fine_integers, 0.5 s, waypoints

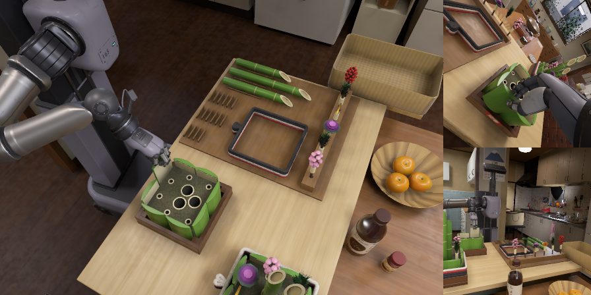R 394 -264 144, 0 0 -100, 99 -13 0, 7, tips 13 29 104, 20 50 105, 5 49 105, -8 36 46. Base. Camera 720 -624 851, -22 52 -83, 94 33 -4
39401,-26403,14371,23603,20691,27,716,1302,2943,10380,1977,4968,10504,510,4870,10495,-846,3587,4646,0,0,0

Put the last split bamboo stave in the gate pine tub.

39897,-27031,13865,22641,21121,370,0,1319,4264,9962,1870,4312,10286,490,4141,10182,-844,3591,4638,-3,4,0
